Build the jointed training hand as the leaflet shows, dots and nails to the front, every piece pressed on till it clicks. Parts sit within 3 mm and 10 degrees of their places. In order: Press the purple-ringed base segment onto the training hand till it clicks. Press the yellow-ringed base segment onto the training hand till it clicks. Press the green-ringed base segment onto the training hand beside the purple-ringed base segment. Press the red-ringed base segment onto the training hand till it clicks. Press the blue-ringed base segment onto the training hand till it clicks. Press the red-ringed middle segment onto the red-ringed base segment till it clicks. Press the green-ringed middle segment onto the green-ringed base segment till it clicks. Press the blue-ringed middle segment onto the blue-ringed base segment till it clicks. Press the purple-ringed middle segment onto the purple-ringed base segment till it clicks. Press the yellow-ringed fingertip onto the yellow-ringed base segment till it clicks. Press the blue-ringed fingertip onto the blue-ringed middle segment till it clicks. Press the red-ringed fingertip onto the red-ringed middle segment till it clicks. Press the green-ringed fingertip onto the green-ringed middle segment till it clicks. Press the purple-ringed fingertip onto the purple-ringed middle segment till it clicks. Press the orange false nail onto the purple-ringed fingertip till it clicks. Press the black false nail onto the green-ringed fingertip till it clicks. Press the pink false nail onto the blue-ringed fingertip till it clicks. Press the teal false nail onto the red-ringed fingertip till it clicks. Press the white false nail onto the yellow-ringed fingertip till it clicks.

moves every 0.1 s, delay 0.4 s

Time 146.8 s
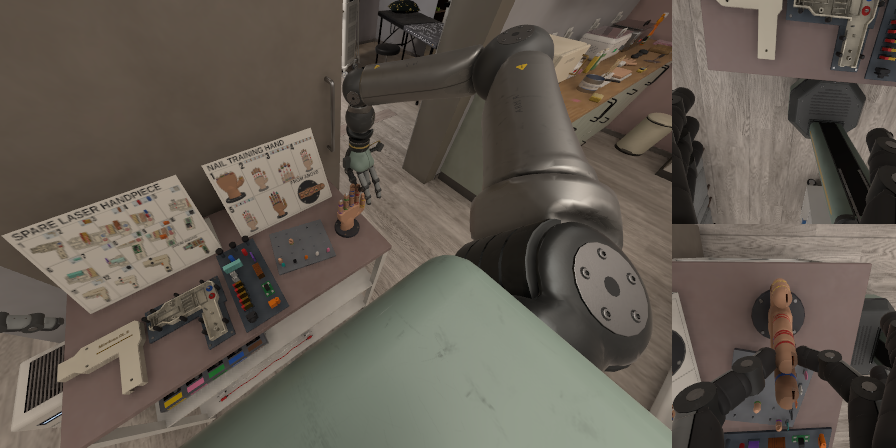C553 R517635390505600496563494423010t500487643i523578645m500515646r477578645e567534351 L376590260501600500582499557126t500576645i523426647m500426647r477426647e384494189 E465553

Rt500499500m500500499
Rt500499500m500500499
Rt500499500m500501500
Rt500499500m500501500
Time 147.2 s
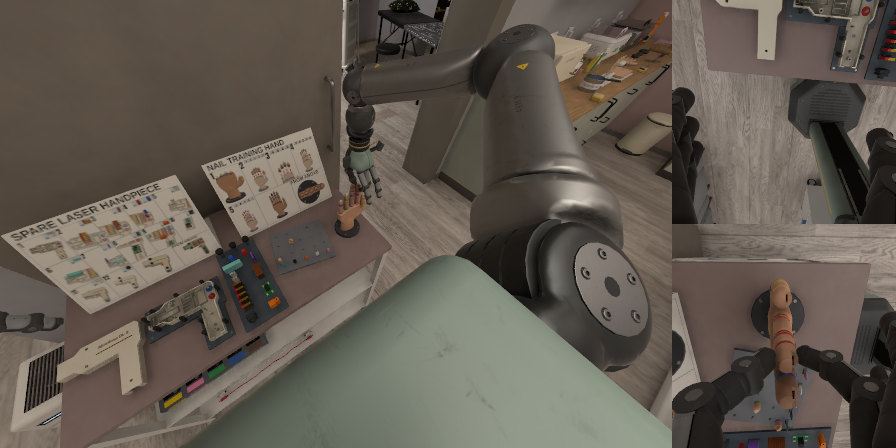C553 R518634390505600495563493423013t500485643i523579645m500516646r477578645e568534350 L376590259501600500582500557126t500576645i523426647m500426647r477426647e384494188 E465553

hold
hold
R501492499m500499500
R500484499500501500500
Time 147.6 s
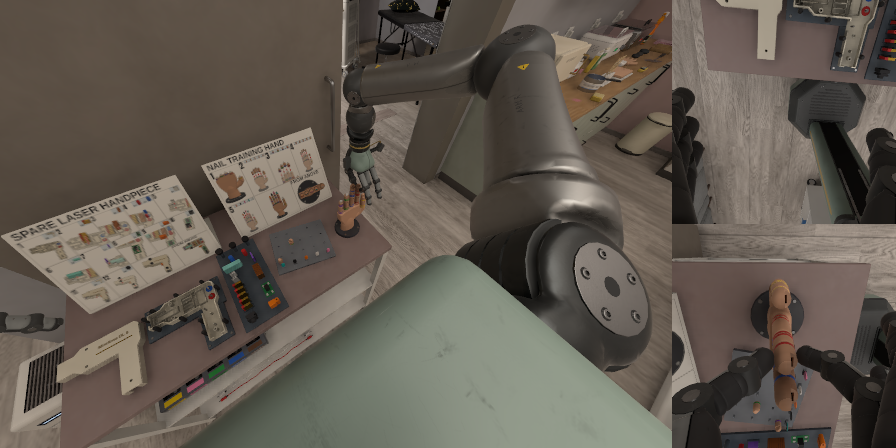C554 R518635390505600495563493423016t500483644i523579645m500517646r477578645e568534350 L376590259501600500582500557126t500576645i523426647m500426647r477426647e384494188 E465553

R496474497
R490469494500502501500t500499500i500508496m500501500r500508496
R476479488500503501500t500498501i500513492m500501501r500514492
R463495483500505500500t500496501i500514492m500503501r500514492
R457509481500506499500i500512492r500513491
